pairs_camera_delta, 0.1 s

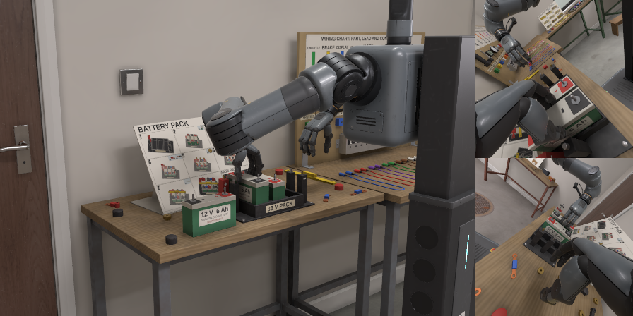R 286 -27 1902, 0 98 22, -80 13 -58, 56, tips 17 10 124, 27 83 125, 6 83 125, -16 83 122. L 31 58 1693, 0 98 22, -80 13 -59, 45, tips 17 -16 124, 26 -77 125, 6 -77 125, -15 -78 121. Base. Camera 538, 0 -98 -22

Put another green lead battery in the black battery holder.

R: position x=+1 y=-1 z=-1 rotation rx=+0.1 ry=+0.0 rz=+0.1 grip=-1 thumb thumb_x=+0 thumb_y=-1 thumb_z=+0 index index_x=+0 index_y=+0 index_z=+0 middle middle_x=+0 middle_y=+0 middle_z=+0 ring ring_x=+0 ring_y=+0 ring_z=+0 | L: position x=+1 y=+0 z=-1 rotation rx=+0.0 ry=+0.0 rz=+0.1 grip=-15 thumb thumb_x=+4 thumb_y=-41 thumb_z=-14 index index_x=-2 index_y=+25 index_z=-7 middle middle_x=+0 middle_y=+15 middle_z=-4 ring ring_x=+0 ring_y=+6 ring_z=-1 | base forward=+0 left=+0 turn_left=+0.0
